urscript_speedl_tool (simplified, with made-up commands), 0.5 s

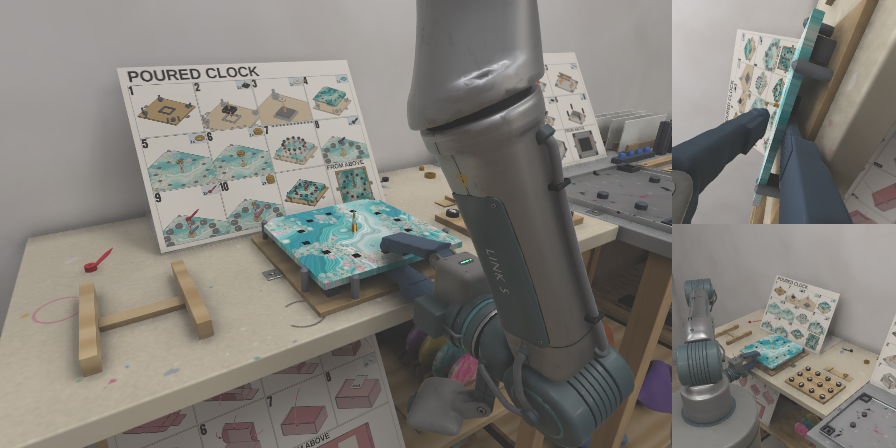R 70 266 490, -49 -1 87, 0 100 1, 20. Base. Camera 280, -1 39 92, 100 2 0

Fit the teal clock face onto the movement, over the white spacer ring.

speedl(in_tool([0.000, 0.000, -0.037, 0.00, 0.00, 0.00]), a=5)
rq_move(199)
set_base([0.000, 0.000, 0.000])
